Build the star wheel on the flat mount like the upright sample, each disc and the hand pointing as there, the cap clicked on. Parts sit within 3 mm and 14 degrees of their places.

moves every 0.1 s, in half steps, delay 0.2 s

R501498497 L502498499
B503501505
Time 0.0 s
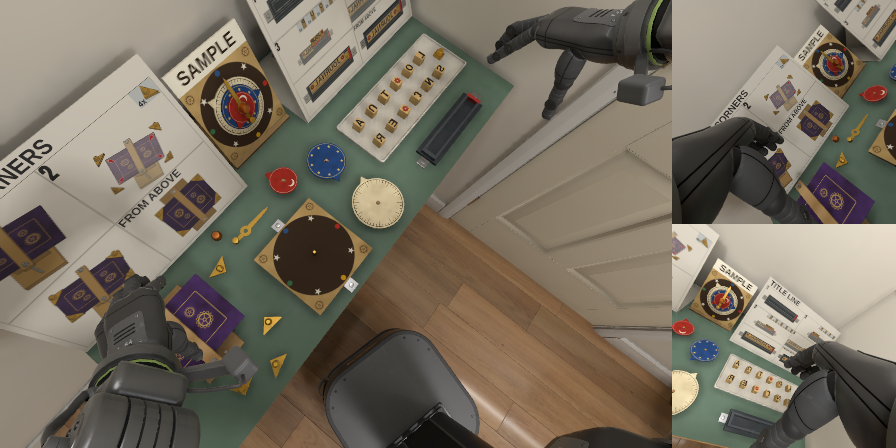C575 R564587320500600500443500582080t513490603i518589604m503590605r489590602l476588586e646540267 L459609248500600500557500418080t513510603i518411604m503410605r489410602l476412586e452565155

B510503519
B520506537
R494502502 L493504500 B528509553
B533512562
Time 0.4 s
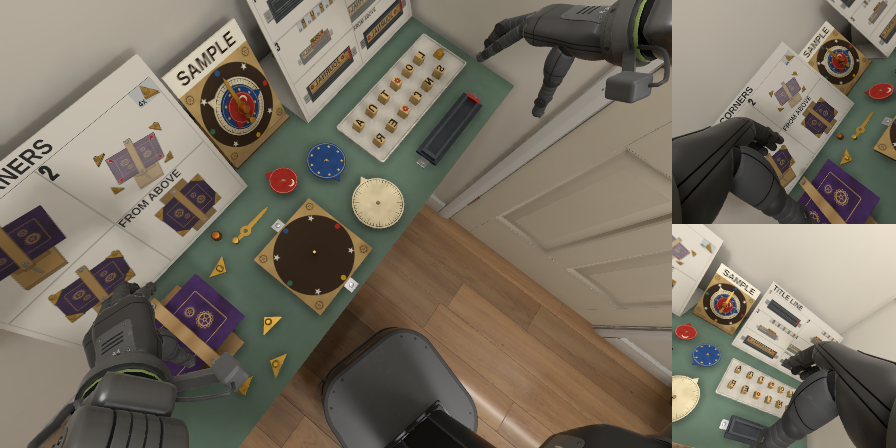C575 R554587321500600500438500579080t513490603i518589604m503590605r489590602l476588586e637540274 L453608244500600500562500421080t513510603i518411604m503410605r489410602l476412586e450565151

B534513565
B532511560
B526509550
B518506534
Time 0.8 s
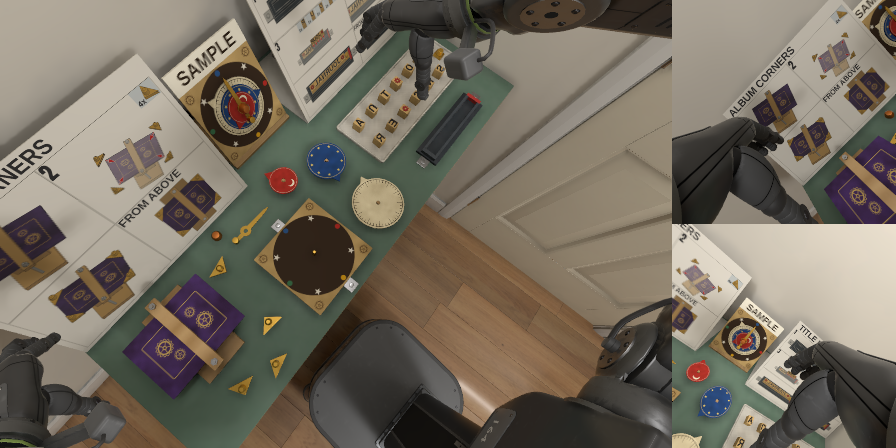C575 R509587322501600500424501565080t513490603i518589604m503590605r489590602l476588586e606540290 L425609226501600500576500435080t513510603i518411604m503410605r489410602l476412586e444565136

B508503515
hold
hold
hold
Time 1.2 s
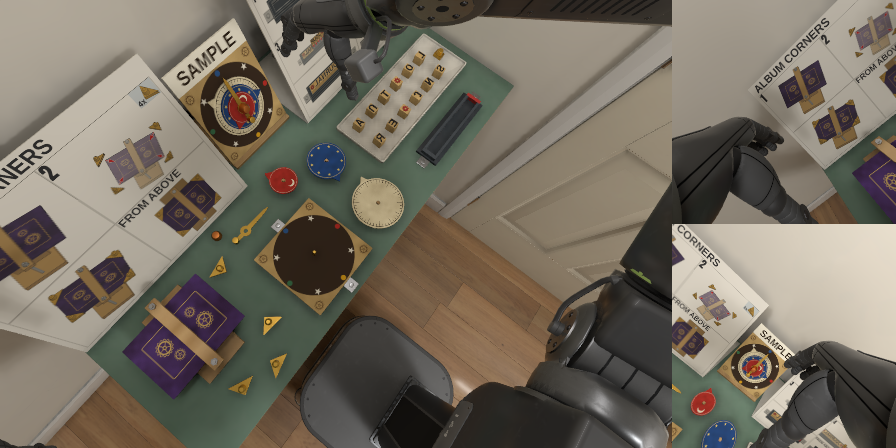C575 R501587320500600500421500562080t513490603i518589604m503590605r489590602l476588586e595540294 L422609221500600500579500438080t513510603i518411604m503410605r489410602l476412586e443565130

hold
hold
hold
hold
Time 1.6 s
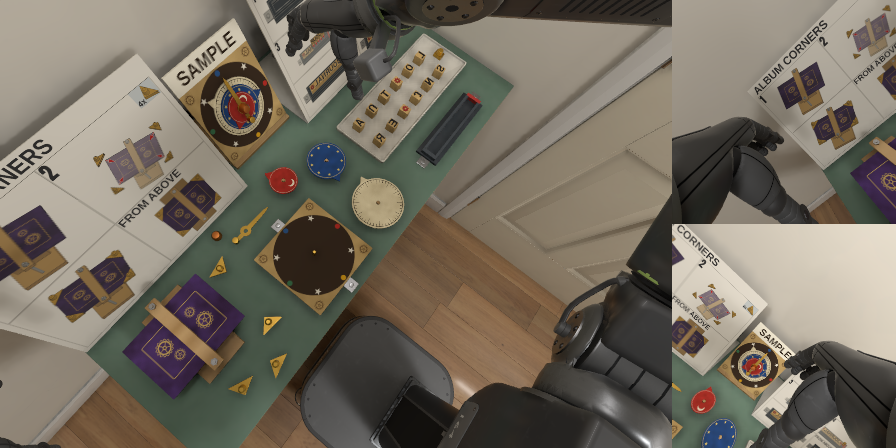C575 R501587321500600500421501562080t513490603i518589604m503590605r489590602l476588586e595540295 L421609222500600500579500438080t513510603i518411604m503410605r489410602l476412586e443565131

hold
hold
Ri501500500r500493501l500499501
Rm501500500r500468497l501483506
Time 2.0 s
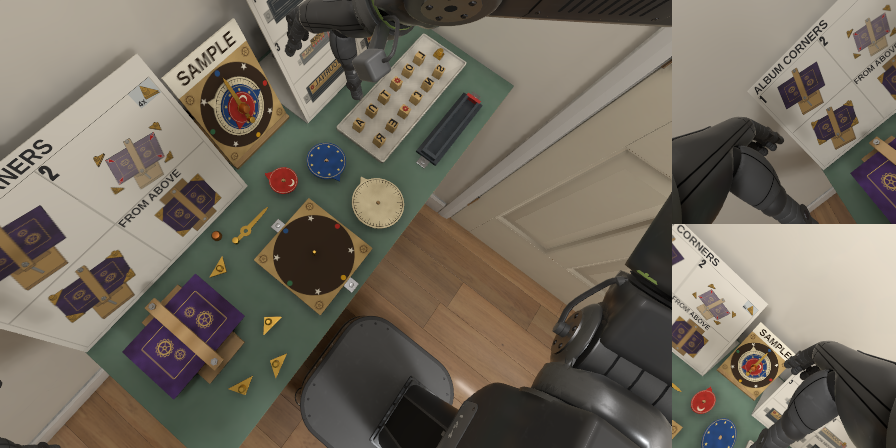C575 R501587321500600500421500562080t513490603i518589604m503590605r489590602l476588586e595540294 L422609222500600500579500438080t513510603i518411604m503410605r489410602l476412586e443565131

Ri502500500m502500500r501447475l505456499
Rr502454458l506447476
Rr502477462l504464460
Rr501495479l502487468
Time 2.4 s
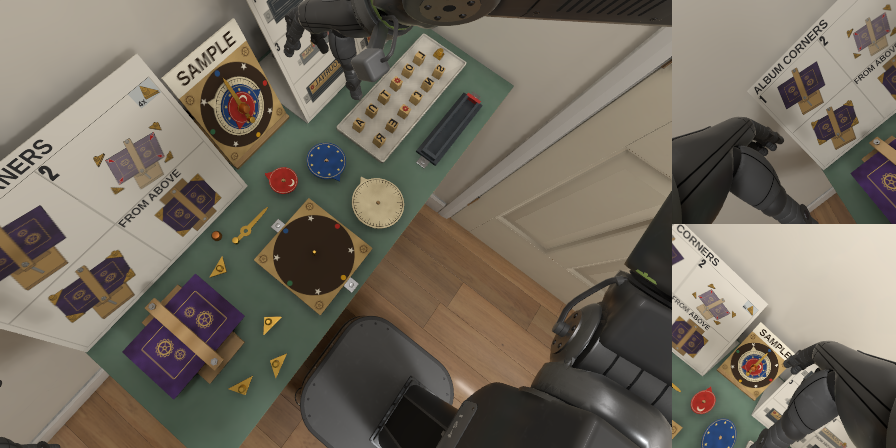C575 R501587321500600500421500562080t513490603i520589604m505590605r491538580l481545585e595540294 L422609222500600500579500438080t513510603i518411604m503410605r489410602l476412586e443565131

Rr500500491l500500485
Rr500500495l501500496
R503504498499506498500t500505501i500492501m500494500l500501497
R511510498498514497500t500511501i500486501m500489500
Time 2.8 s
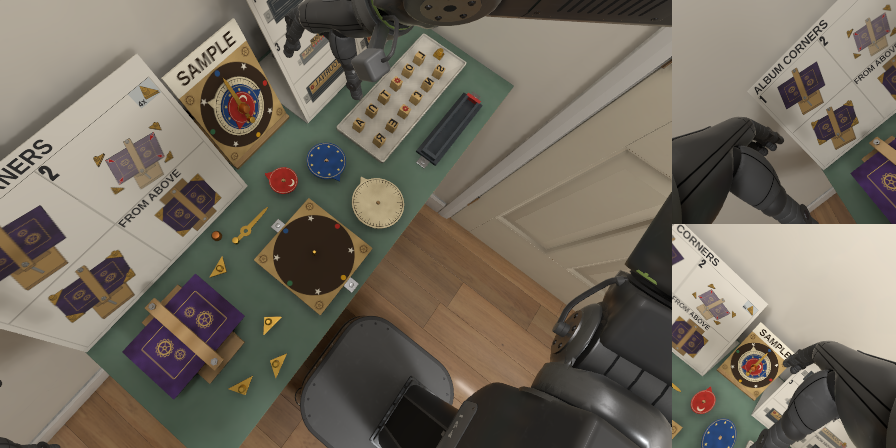C575 R501587321500600500421500562080t513489603i520589604m505589605r492533557l482532552e595540294 L421609222500600500579500438080t513510603i518411604m503410605r489410602l476412586e443565131

R517520496493526493500t500511501i500486501m500488500
R523530495492538491500t500513500i500489500m500488500
R530538495488544489500t500512500i500489500m500488500
R534546494488548489500t500512500i500489500m500488500e487496499
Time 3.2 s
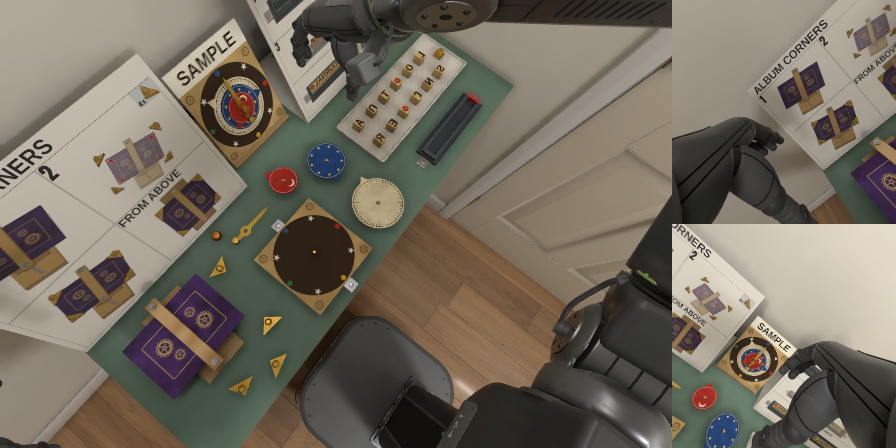C575 R503590320503600496429505571060t513502605i520573606m505577605r492533556l482533550e594538293 L422609222500600500579500438080t513510603i518411604m503410605r489410602l476412586e443565131

R540552495486548490500t500512500i500490500m500488500e494508509
R546560493486548490500t500504500i500499500m500499500r500500499e498512511
R549566494484548491500t500510499i500496499m500496499r500500498l500500498
R552568492486550493500t500501500i500498500m500497500r500501500l501500500
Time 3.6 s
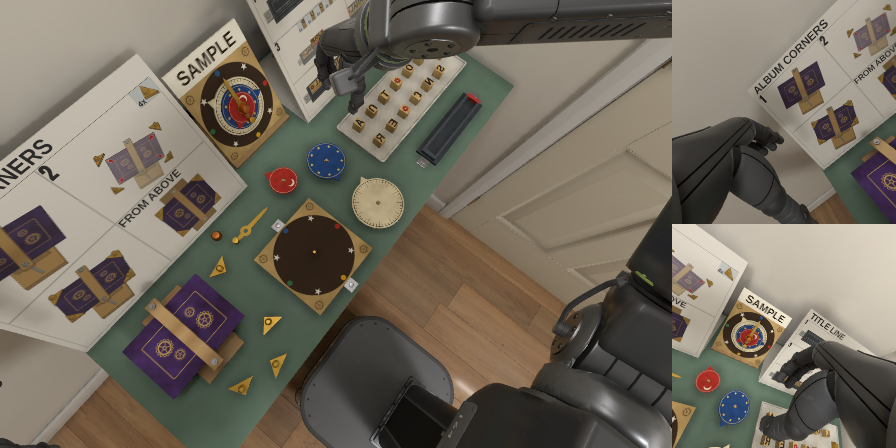C575 R509598319507599488451514586035t513515605i520562606m505564605r492533556l482533550e593538294 L421609222500600500579500438080t513510603i518411604m503410605r489410602l476412586e443565131

R552568492484550494500t500502500i500497500m500498500l501500500
R552566492484548494500t501508498i500494499m500495499r500500499l500500499
R552568492483548497500t500501500i500499500m500499500r500499500l499500500
R552568492483548497500i500501500m500499500l500500501
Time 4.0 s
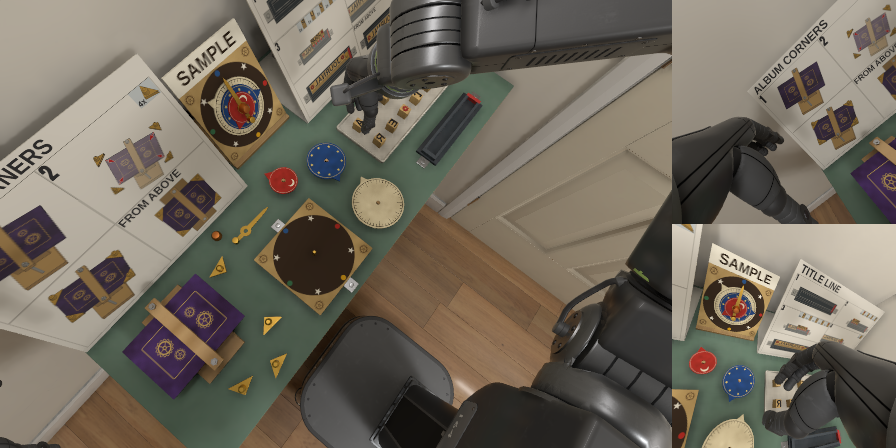C575 R517610318505597477477524594028t513519604i520559605m505561605r492534555l483533550e593540295 L422609222500600500579500438080t513510603i518411604m503410605r489410602l476412586e443565131

R552568492483548499500r500500501l500500501
R554568491483548499500
R554568491483550499500
R554568491484550501500
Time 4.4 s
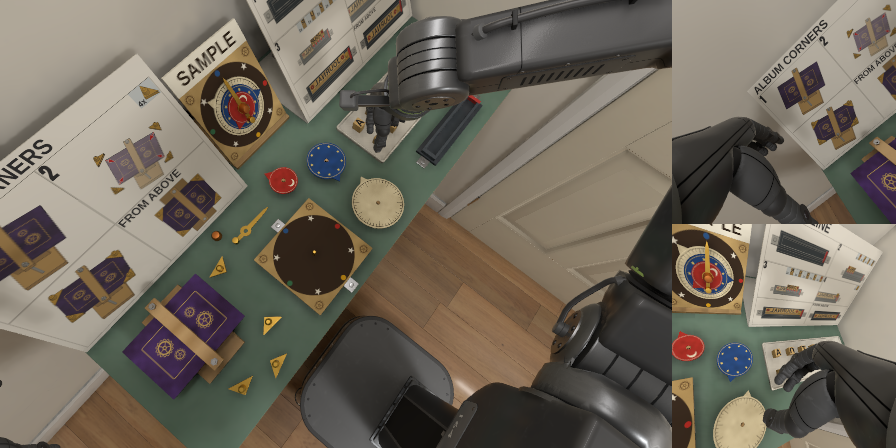C575 R526622316497594466507534594028t513519604i520560605m505560605r492533556l482533550e596543297 L422609222500600500579500438080t513510603i518411604m503410605r489410602l476412586e443565131

R554568491482548502500
R554568491483548504500
R554568491484548506500
R556570490484548506500
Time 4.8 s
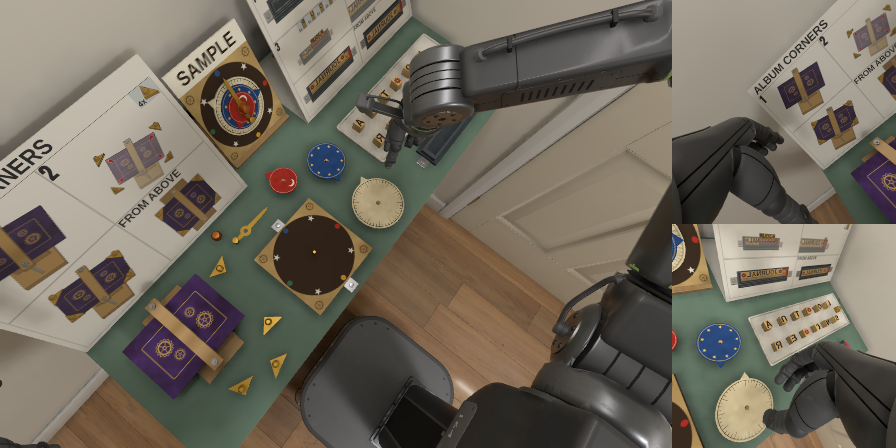C575 R534632315486591460528542586028t513519604i520560605m505560605r492534556l482533550e600548299 L422609222500600500579500438080t513510603i518411604m503410605r489410602l476412586e443565131

R553570489486548507500
R548570490487550509500
R542570491487550509500e529538507
R536566493488548511500e525536505
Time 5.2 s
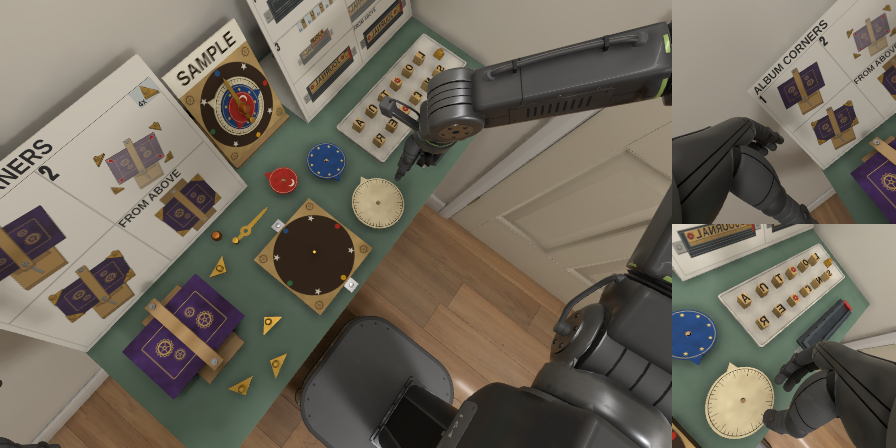C575 R541644313471586458548551571028t513519604i520560605m505560605r492534556l482533550e607555300 L422609222500600500579500438080t513510603i518411604m503410605r489410602l476412586e443565131

R531562492488548511500e522534505
R524556493489548512500e521534503
R519550492489548512500e521530503
R513544494490548514500e514524503
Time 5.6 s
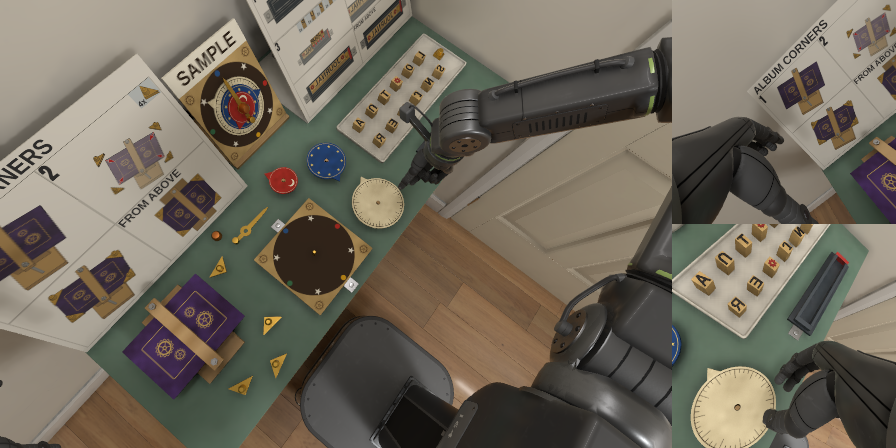C575 R546654313455581462562559552028t513519604i520560605m505560605r492534556l482533550e611561301 L422609222500600500579500438080t513510603i518411604m503410605r489410602l476412586e443565131

R510536493492546513500e513522501
R507528496493542512500
R505520497497530509500
R503510498499518506500
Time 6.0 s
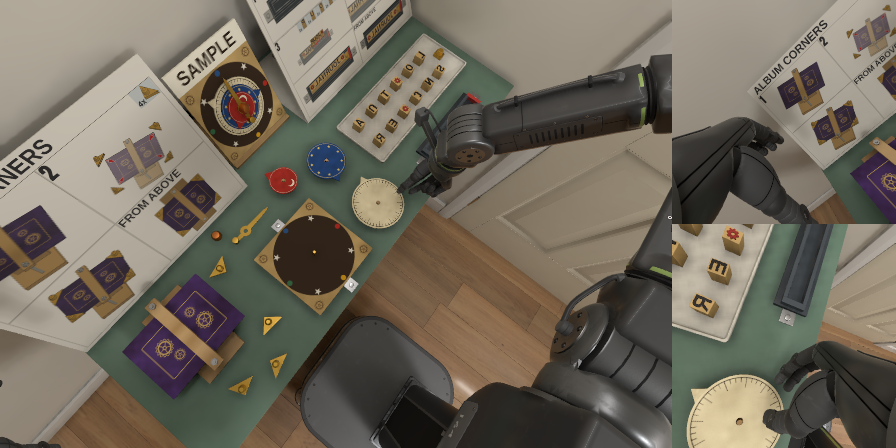C575 R547661312440575472568566531028t513519604i520560605m505560605r492534556l482533550e613565301 L422609222500600500579500438080t513510603i518411604m503410605r489410602l476412586e443565131

R503504498499508503500
hold
hold
hold
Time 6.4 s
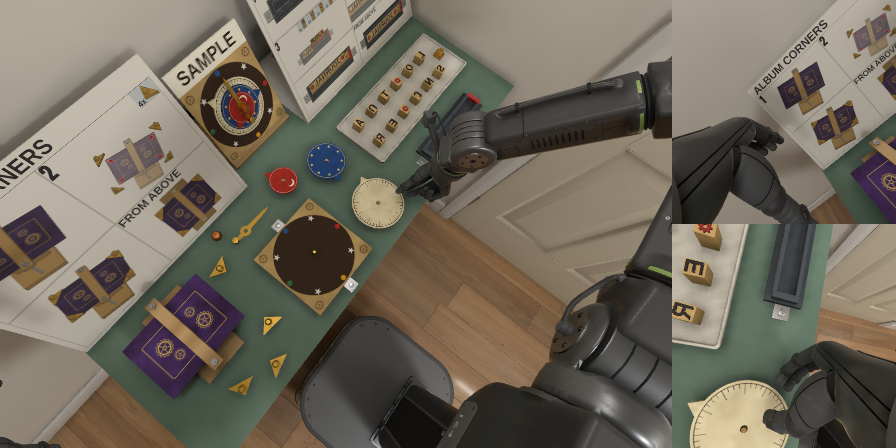C575 R547662312436573477569568525028t513519604i520560605m505560605r492534556l482533550e614565301 L422609222500600500579500438080t513510603i518411604m503410605r489410602l476412586e443565131

hold
R501498497
hold
R502498496
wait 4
R499502498
R498504497
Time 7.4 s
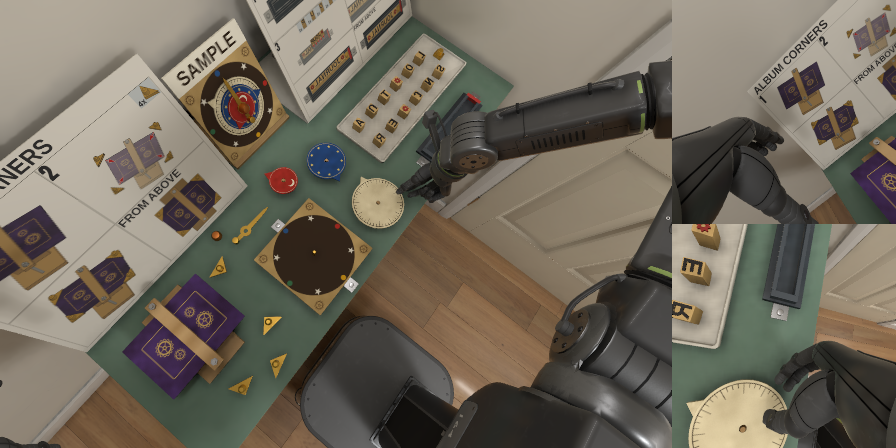C575 R548662312436573476569568525028t513519604i520560605m505560605r492534556l482533550e614565301 L422609222500600500579500438080t513510603i518411604m503410605r489410602l476412586e443565131

R498508497
R498510497
R496510498
R496510498
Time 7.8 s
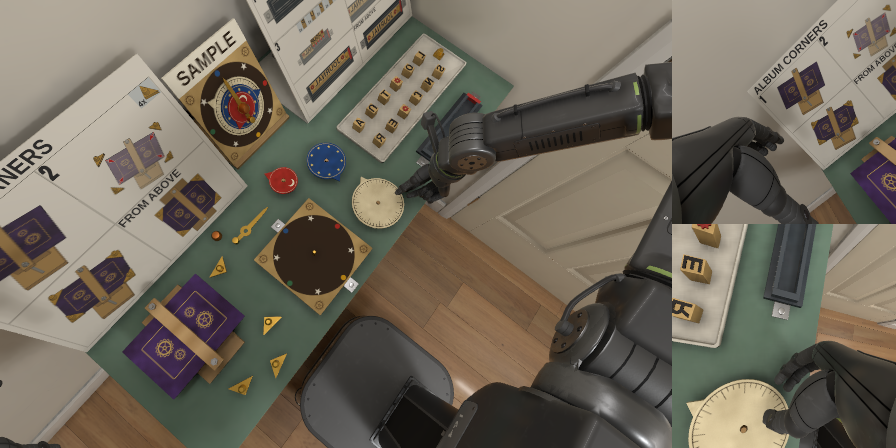C575 R547664312436573476569568525028t513519604i520560605m505560605r492534556l482533550e614567301 L422609222500600500579500438080t513510603i518411604m503410605r489410602l476412586e443565131

R498510497
R501510497
R501510497
R501510497501500502500
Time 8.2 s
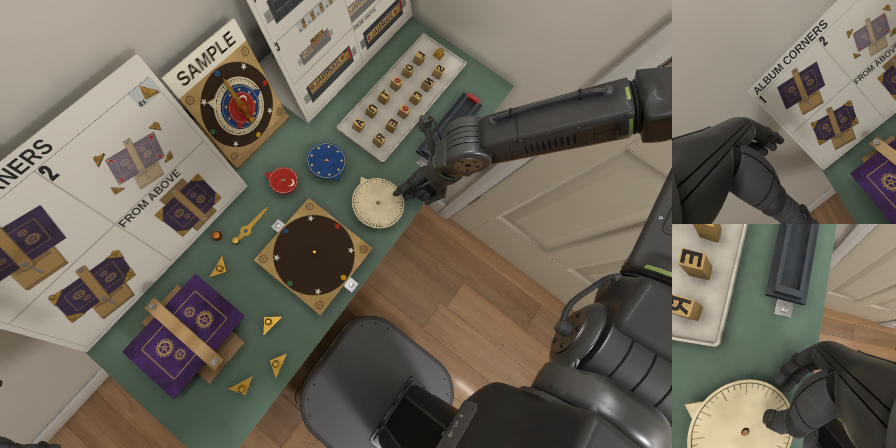C575 R546665312436573476569568525028t513519604i520560605m505560605r492534556l482533550e614569302 L422609222500600500579500438080t513510603i518411604m503410605r489410602l476412586e443565131

R502512499
R502512499
R501498497
hold
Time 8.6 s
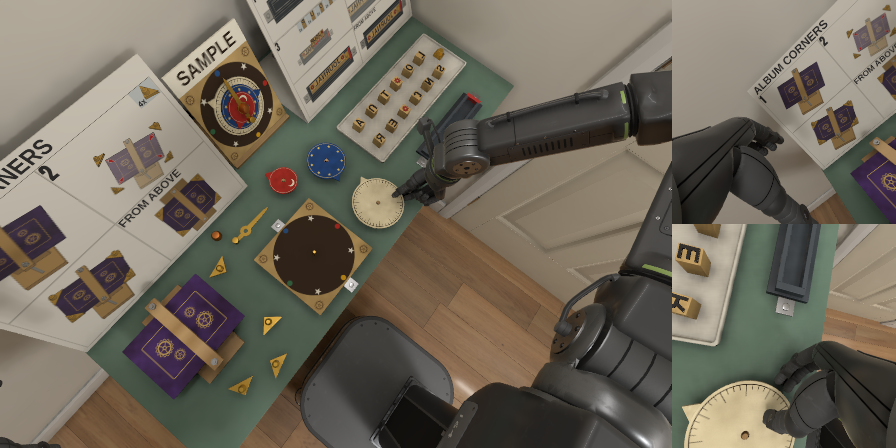C575 R547667312436573477569568526027t513519604i520560605m505557604r492534556l482533550e614571302 L422609222500600500579500438080t513510603i518411604m503410605r489410602l476412586e443565131

Rm500504502
Rm500503501
Rm500503501
hold
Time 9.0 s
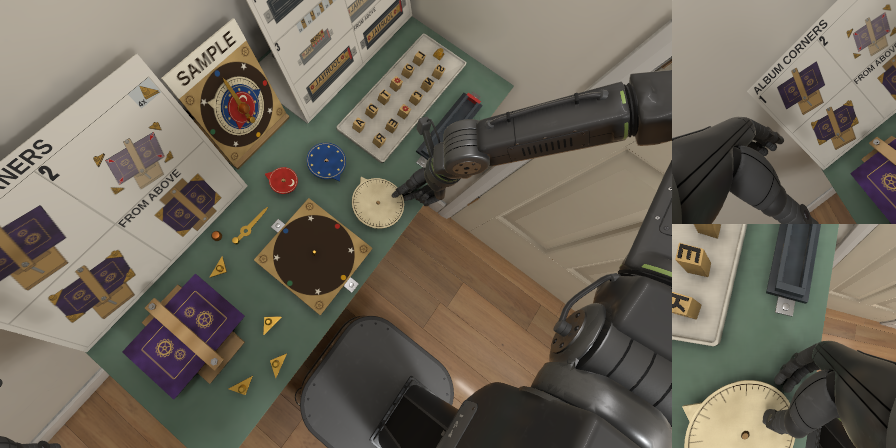C575 R546666312436573477569568525028t513519604i520560605m505560605r492534556l482533550e614571302 L422609222500600500579500438080t513510603i518411604m503410605r489410602l476412586e443565131

hold
R495498496499500503500
R489496495498500504500
R486496493499500506500
R486496493497500507500
R487496492496500512500
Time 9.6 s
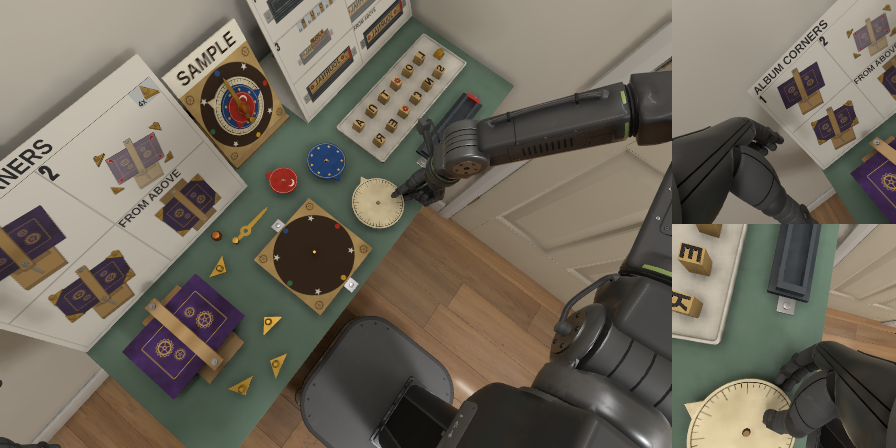C575 R545666311435572476568569525029t513519604i520560605m505561606r492534556l482533550e615571302 L422609222500600500579500438080t513510603i518411604m503410605r489410602l476412586e443565131

R491496494492500517500
R494496494493500522500m500499500
R496494498493500522500
hold
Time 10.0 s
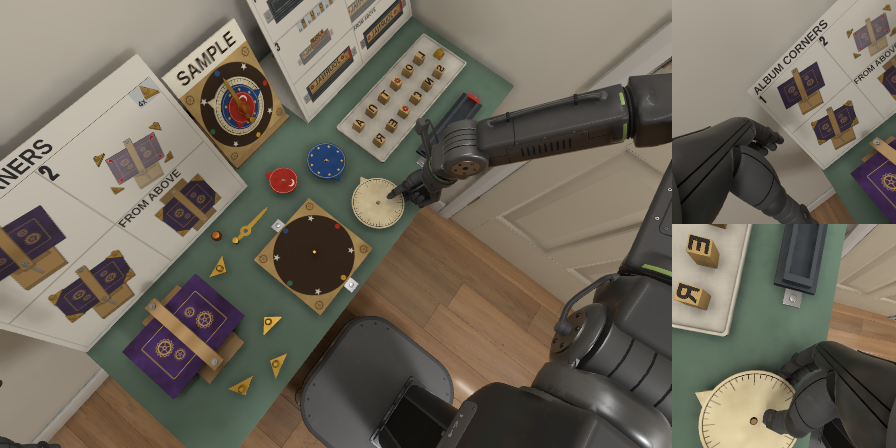C575 R543665310430567474563574523029t513519604i520560605m505562606r492534556l482533550e616571302 L422609222500600500579500438080t513510603i518411604m503410605r489410602l476412586e443565131

hold
R499498498499500503500
hold
hold
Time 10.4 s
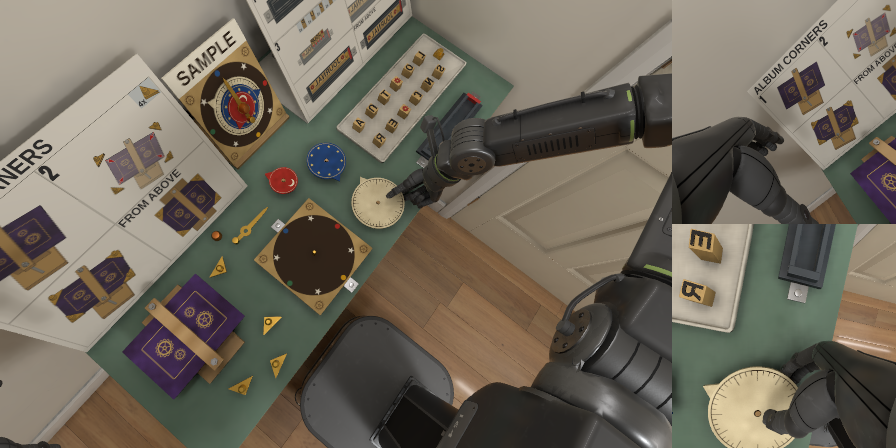C575 R542665310425561473557579521029t513519604i520560605m505561606r492534556l482533550e616571301 L422609222500600500579500438080t513510603i518411604m503410605r489410602l476412586e443565131

Rt500501500
Rt500507501
Rt502516497
Rt503519495
Rt503519494
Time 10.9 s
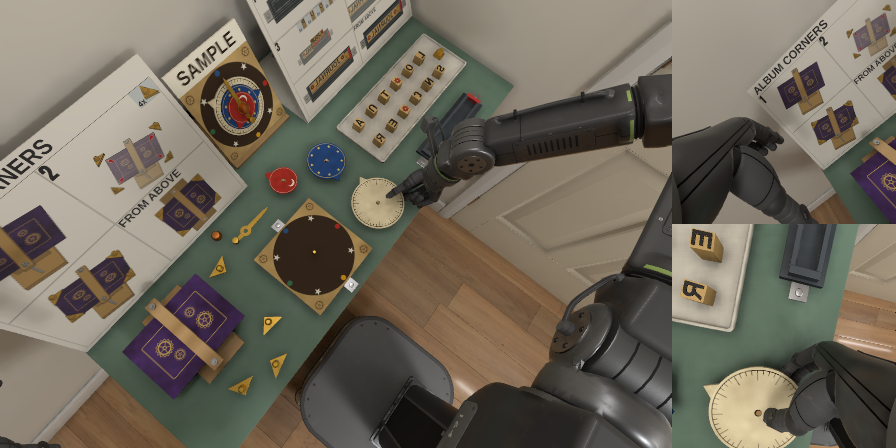C575 R542665310425560473557580521022t513525605i520560605m505561606r492534556l482533550e616571301 L422609222500600500579500438080t513510603i518411604m503410605r489410602l476412586e443565131

Rt503516493
Rt502514494
Rt502513493
Rt502510495
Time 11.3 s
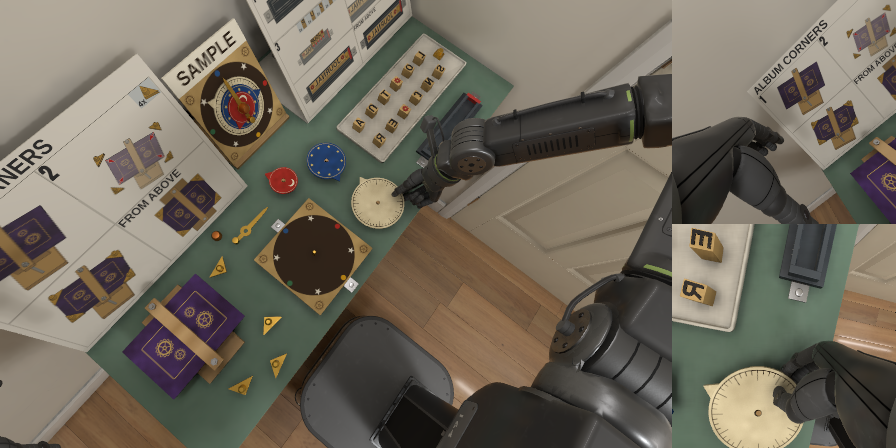C575 R542665310425560473557580521001t517547597i520560605m505561606r492534556l482533550e616571301 L422609222500600500579500438080t513510603i518411604m503410605r489410602l476412586e443565131

Rt502510494
Rt501509494
Rm500498499
Rt501505496i500496500
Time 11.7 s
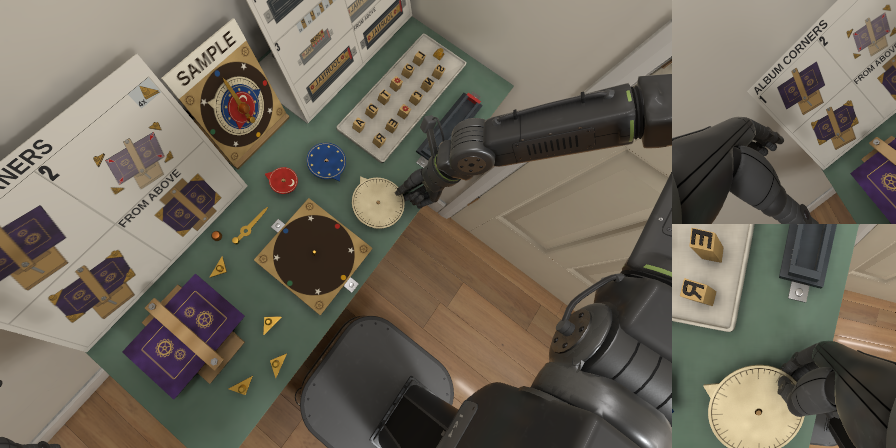C575 R542665310425560473557580521000t518555593i520563606m505562606r492534556l482533550e616571301 L422609222500600500579500438080t513510603i518411604m503410605r489410602l476412586e443565131

Rt501504497
Rt500503498
R502496499499500503500
R502492499
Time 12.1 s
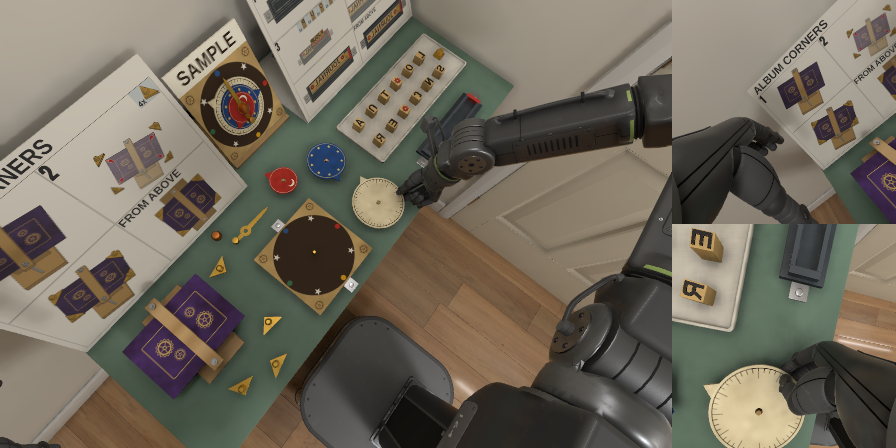C575 R542665310425560473557580521000t518555593i521563606m505562606r492534556l482533550e616571301 L422609222500600500579500438080t513510603i518411604m503410605r489410602l476412586e443565131

R503486498499500506500
R503480498498500508500
R504478499497500509500
R504476499495500511500
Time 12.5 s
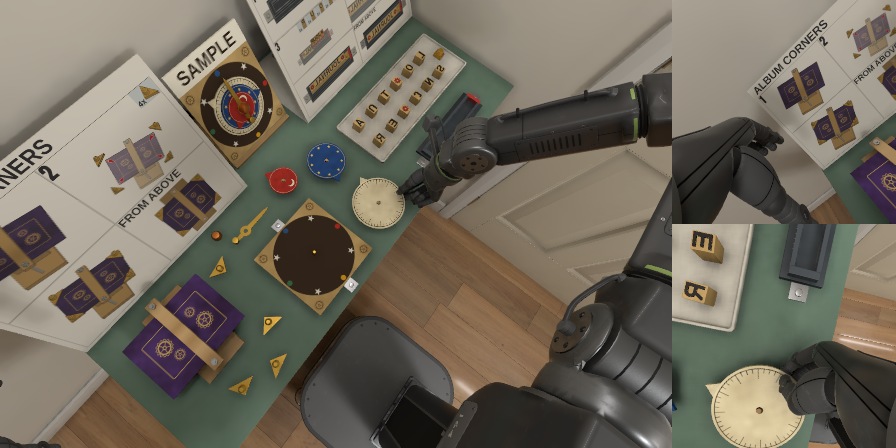C575 R542663310423558472554582520000t518555593i520563606m505562606r492534556l482533550e617569300 L422609222500600500579500438080t513510603i518411604m503410605r489410602l476412586e443565131

R503472501497494509500
R500468500497484507500
R491464497499472503500
R476460489499462503500
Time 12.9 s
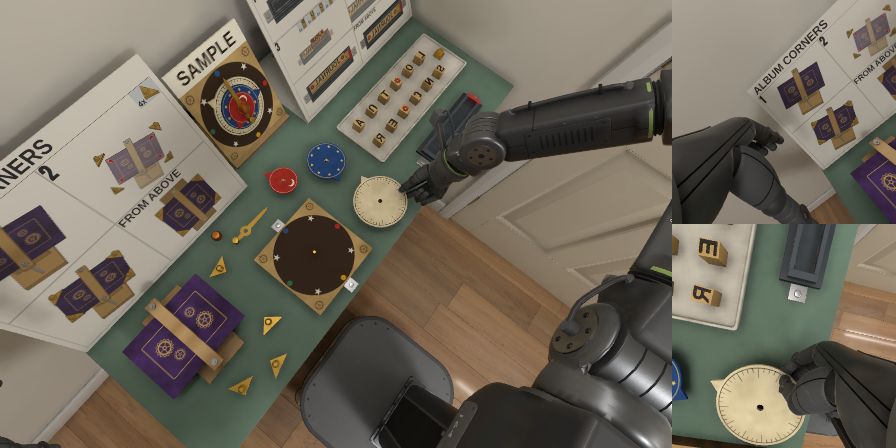C575 R543658310422554467549584521000t518555593i520563606m505562606r492534556l482533550e618566298 L422609222500600500579500438080t513510603i518411604m503410605r489410602l476412586e443565131

R458462480498456501500
R440466470498452501500
R427476462500452500500
R422486463501454502500e493736512
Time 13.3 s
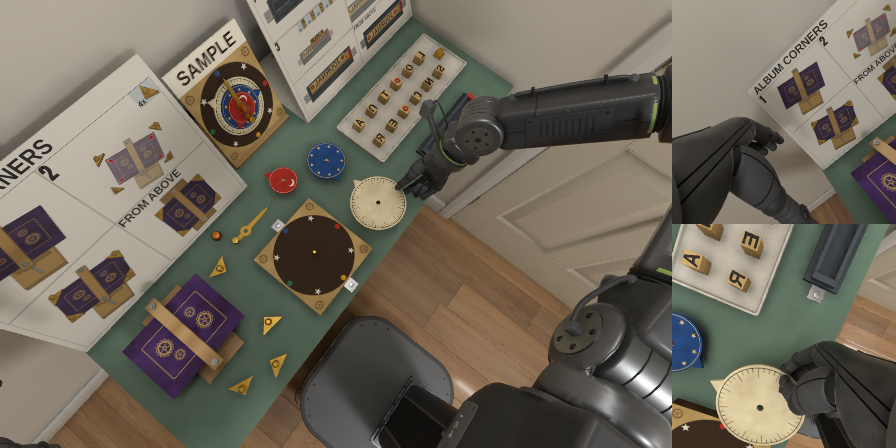C575 R537653307431553451544585530000t518555593i520563606m505562606r492534556l482533550e619571299 L422609222500600500579500438080t513510603i518411604m503410605r489410602l476412586e443565131

R420492462501458502500e462738508
R414496461501458502500e424670519
R406496452501456502500e396580535
R403498451501452502500e388518545
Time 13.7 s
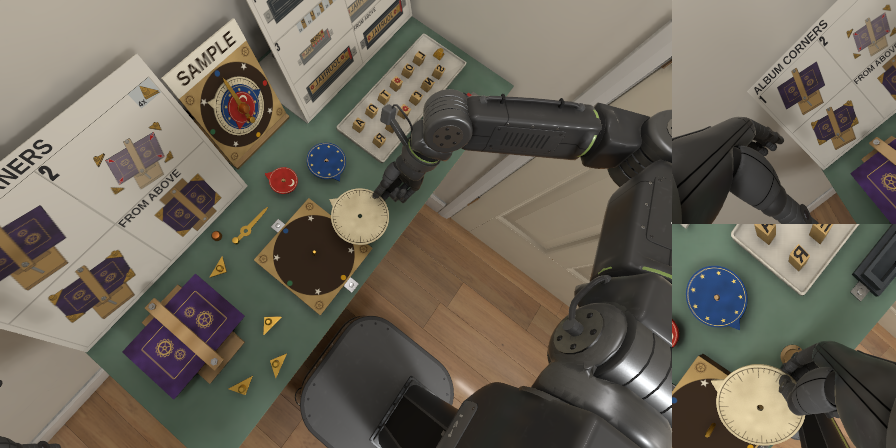C575 R525651301445553435534585540000t518555593i520563606m505562606r492534556l482533550e615604302 L422609222500600500579500438080t513510603i518411604m503410605r489410602l476412586e443565131

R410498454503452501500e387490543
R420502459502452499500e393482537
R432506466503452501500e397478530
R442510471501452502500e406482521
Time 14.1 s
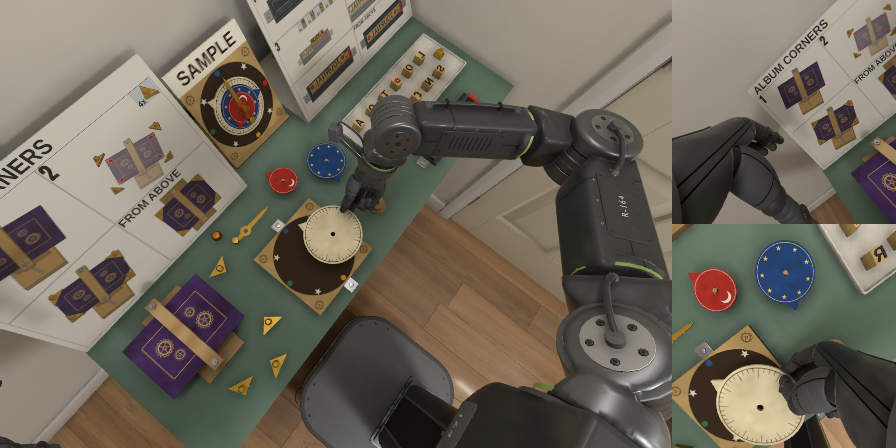C575 R509652292467553422521585548000t518555593i520563606m505562606r492534556l482533550e597607309 L421609222500600500579500438080t513510603i518411604m503410605r489410602l476412586e443565131

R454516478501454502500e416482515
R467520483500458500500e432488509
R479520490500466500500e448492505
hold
